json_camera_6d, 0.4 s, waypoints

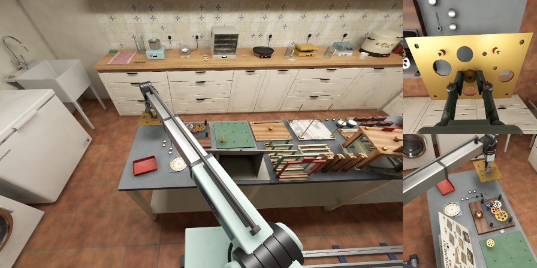R -342 -134 1099, 0 68 74, -100 4 -3, 28. Base. Head -2 48. Camera 900, 0 -67 -74
{"arm": {"position": [-0.342, -0.134, 1.099], "rotation": [0.045, 0.736, -0.676, -0.999, 0.035, -0.028], "gripper": 0.028}, "base": [0.000, 0.000, 0.000], "head": [-0.043, 0.831]}

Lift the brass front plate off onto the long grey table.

{"arm": {"position": [-0.399, -0.082, 1.158], "rotation": [0.048, 0.737, -0.674, -0.999, 0.036, -0.032], "gripper": 0.000}, "base": [0.000, 0.000, 0.000], "head": [-0.043, 0.831]}
